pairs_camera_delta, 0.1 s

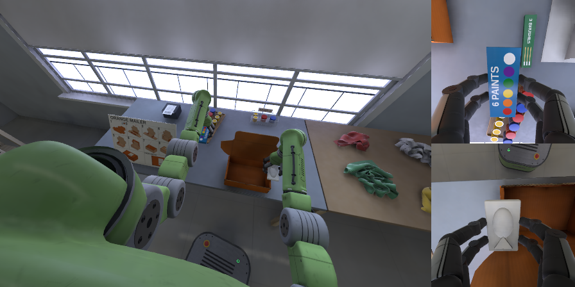R 303 139 757, 1 62 79, -98 -16 14, 53, tips 18 -34 147, 18 34 146, -18 34 146, -18 -35 146. L -68 -63 894, 0 62 79, -98 -16 13, 44, tips 18 30 146, 18 -30 146, -18 -30 146, -18 30 146. Base. Camera 1598, 0 -62 -79

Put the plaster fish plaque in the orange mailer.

R: position x=-49 y=-5 z=+14 rotation rx=+0.1 ry=-0.3 rz=+0.2 grip=-15 thumb thumb_x=+0 thumb_y=+11 thumb_z=-2 index index_x=+0 index_y=-18 index_z=-4 middle middle_x=+0 middle_y=-18 middle_z=-4 ring ring_x=+0 ring_y=+17 ring_z=-4 | L: position x=+0 y=+0 z=+0 grip=-14 thumb thumb_x=+0 thumb_y=-11 thumb_z=-3 index index_x=+0 index_y=+15 index_z=-4 middle middle_x=+0 middle_y=+13 middle_z=-3 ring ring_x=+0 ring_y=-15 ring_z=-3 | base forward=+0 left=+0 turn_left=+0.0
